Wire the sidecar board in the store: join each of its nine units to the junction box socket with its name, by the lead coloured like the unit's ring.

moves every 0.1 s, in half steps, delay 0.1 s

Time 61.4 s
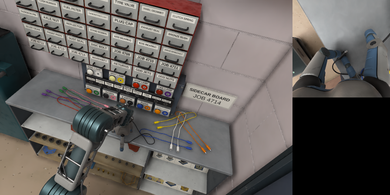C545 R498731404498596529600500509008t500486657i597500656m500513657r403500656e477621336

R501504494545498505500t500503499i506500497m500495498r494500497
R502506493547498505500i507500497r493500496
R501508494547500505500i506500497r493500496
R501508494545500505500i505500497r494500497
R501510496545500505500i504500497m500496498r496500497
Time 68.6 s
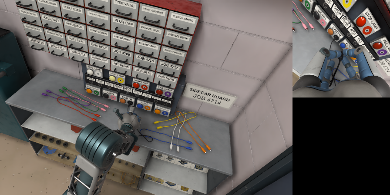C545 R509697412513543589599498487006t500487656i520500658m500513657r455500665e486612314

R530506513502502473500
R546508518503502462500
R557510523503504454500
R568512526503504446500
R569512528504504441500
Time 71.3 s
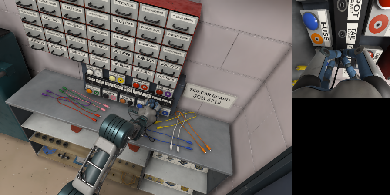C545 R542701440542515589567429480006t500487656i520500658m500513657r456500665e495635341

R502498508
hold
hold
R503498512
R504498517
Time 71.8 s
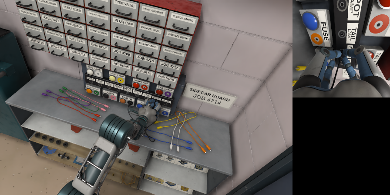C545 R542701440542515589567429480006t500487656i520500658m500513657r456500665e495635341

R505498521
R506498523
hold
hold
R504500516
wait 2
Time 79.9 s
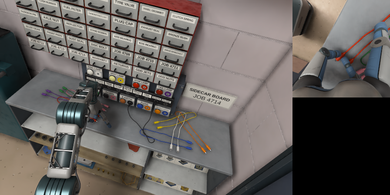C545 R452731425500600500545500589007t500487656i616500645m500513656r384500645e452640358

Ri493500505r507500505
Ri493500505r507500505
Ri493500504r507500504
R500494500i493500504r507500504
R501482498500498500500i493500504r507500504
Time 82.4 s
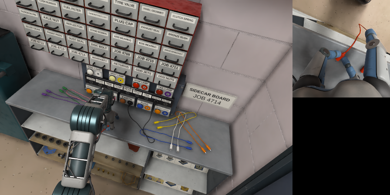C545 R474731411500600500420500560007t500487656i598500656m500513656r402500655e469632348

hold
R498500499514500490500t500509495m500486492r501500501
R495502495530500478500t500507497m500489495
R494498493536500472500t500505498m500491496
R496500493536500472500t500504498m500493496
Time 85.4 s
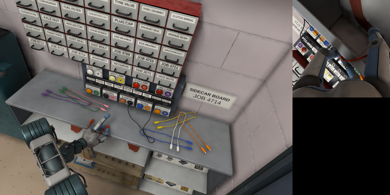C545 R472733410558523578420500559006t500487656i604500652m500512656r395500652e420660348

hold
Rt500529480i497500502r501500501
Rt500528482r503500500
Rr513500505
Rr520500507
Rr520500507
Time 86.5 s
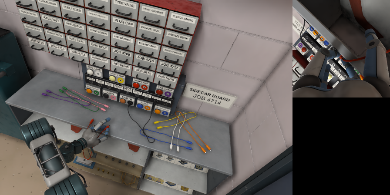C545 R472733410558523578420500559006t500486657i598500656m500512656r437500665e420660348

hold
hold
R499496496
R498482492
R499466486499500502500
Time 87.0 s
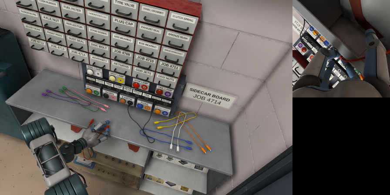C545 R472733410558524578420500559006t500487657i598500656m500512656r455500664e420660348

R497454480497496503500
R496436474493492504500
R495416472491490504500
R501402485489488507500e578368425
R508398506489488507500e624368403
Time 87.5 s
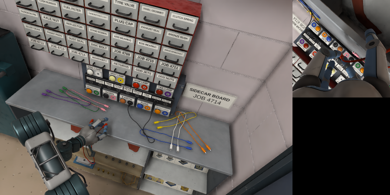C545 R471718404552529580416501555006t500487657i598500656m500512656r455500664e423640340

R517410535487486507500e638394415
R517430560487484507500
R515458570489486507500
R516480564493490506500
R511492547495492503500
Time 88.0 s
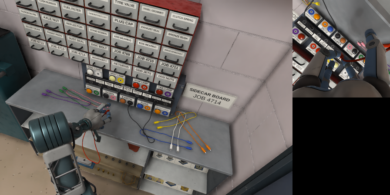C545 R473698414540541582410501544006t500487657i598500656m500512656r455500664e452616323

R509496529
R505498513
hold
hold
hold
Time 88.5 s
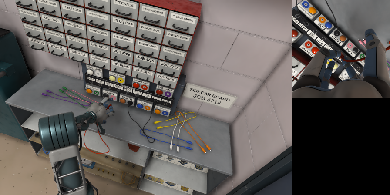C545 R475697421537544582409501541006t500487657i598500656m500512656r455500664e456616324

hold
hold
hold
hold
hold
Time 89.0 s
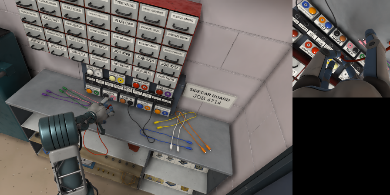C545 R475697421537544582409500541006t500487657i598500656m500512656r455500664e456616324

hold
hold
hold
hold
Rr516500497
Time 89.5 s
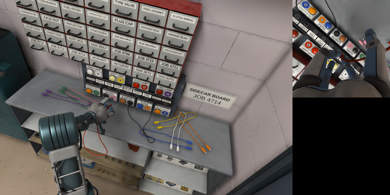C545 R475697421537544582409500541006t500487657i598500656m500512656r455500664e456616324

Ri501500499r520500496
Ri486500505r519500496
Ri480500507r513500495
Ri480500507r508500496
Ri479500505
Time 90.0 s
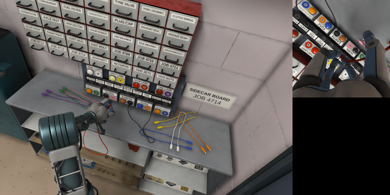C545 R475697421537544582409500541006t500487657i589500659m500512656r475500660e456616324

Ri479500504
Ri479500503
Ri479500501
Ri479500500
hold
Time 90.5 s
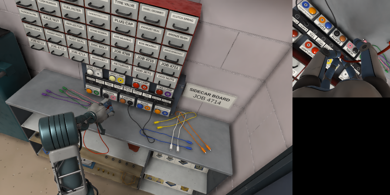C545 R475697421537544582409500541006t500487657i559500666m500512656r479500658e456616324

hold
hold
R499502506499498494500
R501502514499496486500
R502504524498492474500
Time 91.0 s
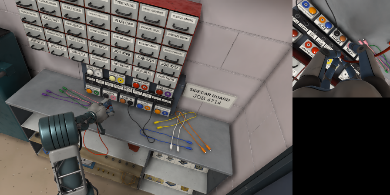C545 R475697422537543582409502540006t500487657i544500665m500512656r479500658e456617325

R502506533497490464500
R504508540495488454500
R505508544493486446500
R503510547494486444500
R505510546495486446500
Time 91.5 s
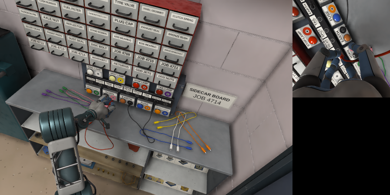C545 R476699432543531585414541529006t500487657i544500665m500512656r479500658e448627339

R507508544495488454500
R508504541497490464500
R506504542498492476500
R511502543499496486500
R512500542
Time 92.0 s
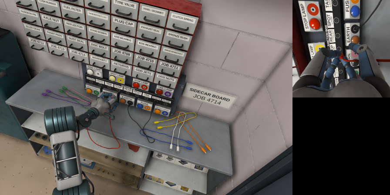C545 R478700443544519588430568520006t500487657i544500665m500512656r479500658e447635346

R510500541
R508500533
R508498523
R505500511
hold
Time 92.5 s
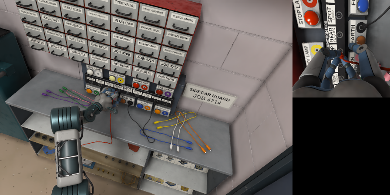C545 R480700453544518588431570520006t500487657i544500665m500512656r479500658e450639350

hold
hold
hold
hold
hold
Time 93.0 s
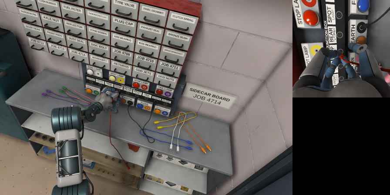C545 R480700453544518588431570520006t500487657i544500665m500512656r479500658e450639351

hold
R500500500500500498500
hold
hold
hold
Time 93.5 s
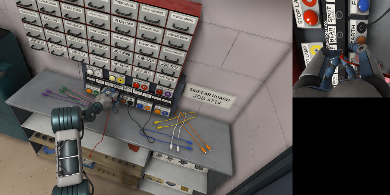C545 R480701453544518588432570519006t500487657i544500665m500512656r479500658e450639351

hold
hold
hold
hold
hold
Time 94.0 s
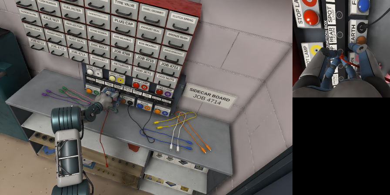C545 R480700453544518588432570519006t500487657i544500665m500512656r479500658e450639351

hold
R503500505
R506502509501500498500
R505504511
R503502514
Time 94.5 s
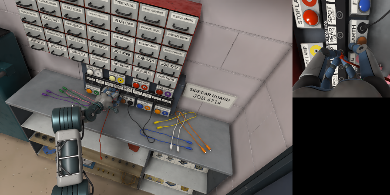C545 R481701454544517588432571520006t500487657i544500665m500512656r479500658e450640351

R503500512
R503498512
hold
hold
hold
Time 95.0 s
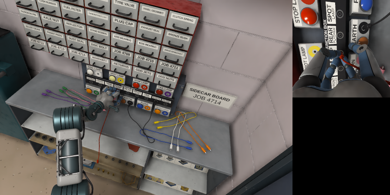C545 R482701456544517588433571520006t500487657i544500665m500512656r479500658e450641352

R503500512
R504500517
R505498519
R504498517
hold
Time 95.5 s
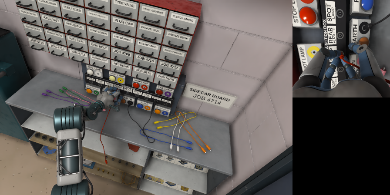C545 R482701457544517588433571520006t500487657i544500665m500512656r479500658e451642353

hold
hold
R501498512
R499498506
R498498500
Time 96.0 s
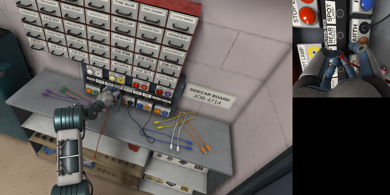C545 R482701457544517588433571520006t500487657i544500665m500512656r479500658e451642353

R497498497
R497498497
hold
hold
Rt500508494i483500496m500480486
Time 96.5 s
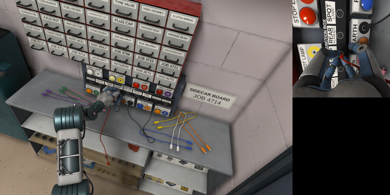C545 R482701457544517588433571520006t500486657i544500665m500512656r479500658e451641353

Rt500489497m500508500
Rt500489497i484500496
Rt500489497i489500496m500508500
Rt500491501i491500496m500508499
Rt500497503m500510501
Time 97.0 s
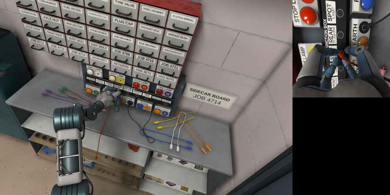C545 R482701457544517588433571520023t500476654i527500661m500518656r479500658e450641353

Rt500500504m500507502
hold
Ri499500499
hold
hold
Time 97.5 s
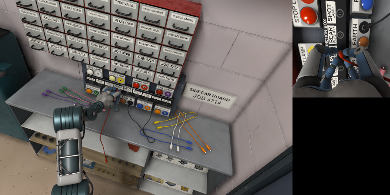C545 R482701457544517588433571520034t500473657i520500658m500527657r479500658e450641353

hold
hold
hold
hold
hold
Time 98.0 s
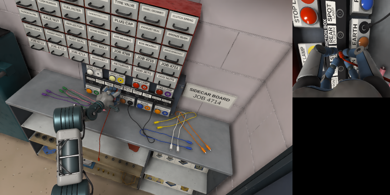C545 R482701457544517588433571520034t500473657i520500657m500527657r479500658e450641353

hold
hold
hold
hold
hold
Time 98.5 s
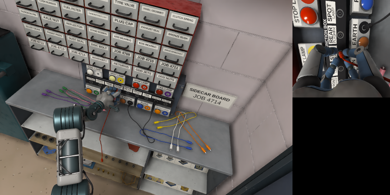C545 R482701457544517588433571520034t500473657i520500657m500527657r479500658e450641353

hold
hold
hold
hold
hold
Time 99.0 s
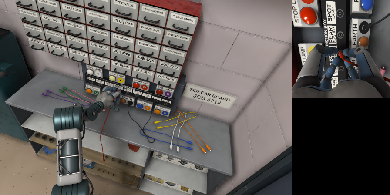C545 R482701457544517588433571520034t500473657i520500657m500527657r479500658e450641353

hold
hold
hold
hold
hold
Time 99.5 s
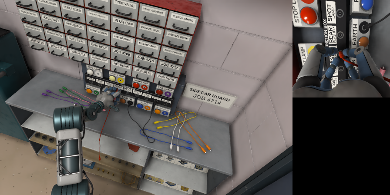C545 R482701457544517588433571520034t500473657i520500657m500527657r479500658e450641353

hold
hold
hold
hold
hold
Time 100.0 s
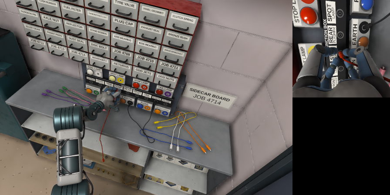C545 R482701457544517588433571520034t500473657i520500657m500527657r479500658e450641353

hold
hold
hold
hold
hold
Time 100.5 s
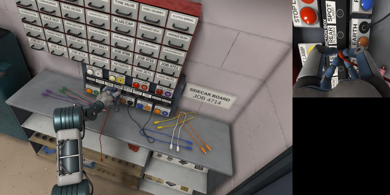C545 R482701457544517588433571520034t500473657i520500657m500527657r479500658e450641353

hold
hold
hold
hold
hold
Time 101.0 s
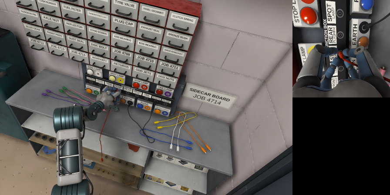C545 R482701457544517588433571520034t500473657i520500657m500527657r479500658e450641353

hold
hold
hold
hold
R496500484
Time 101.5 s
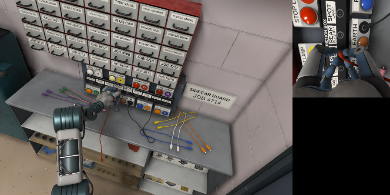C545 R482701457544517588433571520034t500473657i520500657m500527657r479500658e450641353

R491500465
R484498444
R480498429499502502500
R476494426490506511500
R473488432479510522500
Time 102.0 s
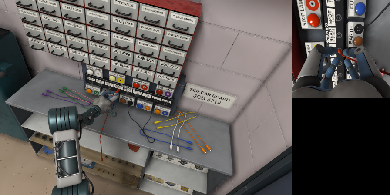C545 R478701444544519588431570519034t500473657i520500657m500527657r479500658e446634346

R472484443468514537500
R470480452458518547500
R467476459453520551500
R465476459451518551500
R466476461451518553500
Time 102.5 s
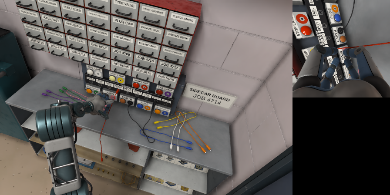C545 R471697430542556571414549512034t500473657i520500657m500527657r480500657e451618331

R470476462451518553500
R472478464456514548500
R476482469461512543500
R484484475469512534500
R487490482476508527500
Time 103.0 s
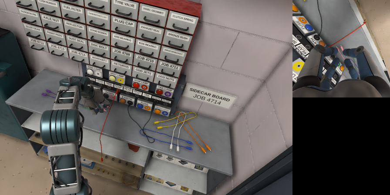C545 R463693419518592536402513514034t500473657i520500657m500527657r480500657e458614327

R490494486482506519500
R495494489487504514500
R497496495492502508500
hold
hold
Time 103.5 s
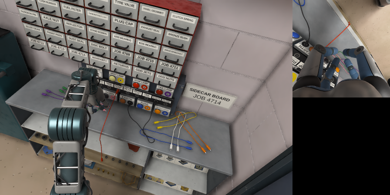C545 R460691415504598521402500518034t500473657i520500657m500527657r480500657e461616331

hold
B499500500
B491500500
B479500500
B472500501
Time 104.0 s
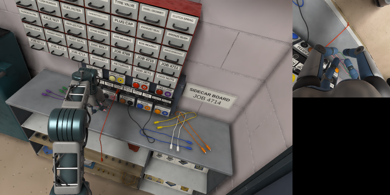C545 R459692413504598520402500518034t500473657i520500657m500527657r480500657e460616329

B476500501
hold
hold
hold
hold
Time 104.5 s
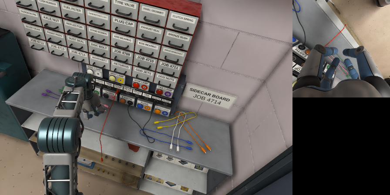C545 R457692406504598520402500518034t500473657i520500657m500527657r480500657e458616321

hold
hold
R502510491506500499500
R503520481514502497500
R504536466523504494500
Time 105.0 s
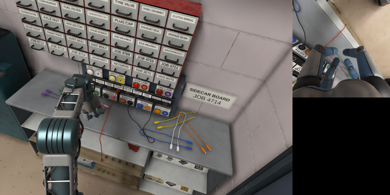C545 R457693404505597525402500519034t500473657i520500657m500527657r480500657e458614317

R505552453531504492500
R509568438539504490500
R511580427547506490500
R512590423551508489500
R513592427550508488500e465512519
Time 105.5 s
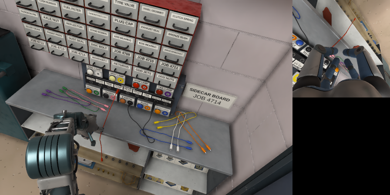C545 R460710391514583555403500524034t500473657i520500657m500527657r480500657e460609302

R508590449540504488500e440542564
R507586469531500490500e414580585
R502588485525500494500
R500594498521500495500
R498598507517500496500
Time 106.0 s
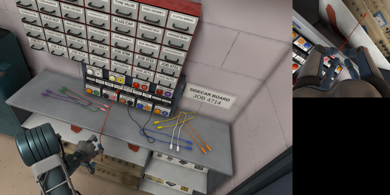C545 R462733381521560577403500526034t500473657i520500657m500527657r480500657e443624317

R501590506516500496500
R503570505514500497500
R503548503
R503528503504502499500
R502512501
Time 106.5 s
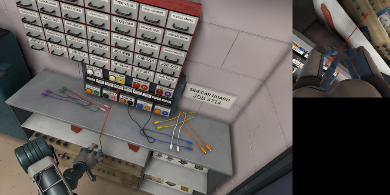C545 R462751383522551583403500525034t500473657i520500657m500527657r480500657e428656325

Re526494473
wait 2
Re529490474
R500508500
R500518500e527508475
R500530500e529518474
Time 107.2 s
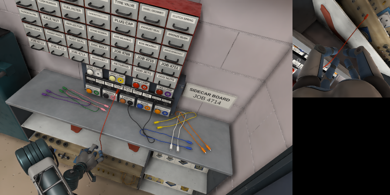C545 R462754383523550584403500526034t500473657i520500657m500527657r480500657e430660323

R501538498e514534488
R498548500e500546500
R500554500e499556502
R500560502e499562502
R500554502e500554500
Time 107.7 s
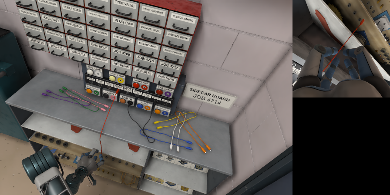C545 R462767383523550584403500526034t500473657i520500657m500527657r480500657e431673322

R500548500e500548500
R500544498e500546498
R500544500e500544500
R500542500e500544500
R500546500e500546500
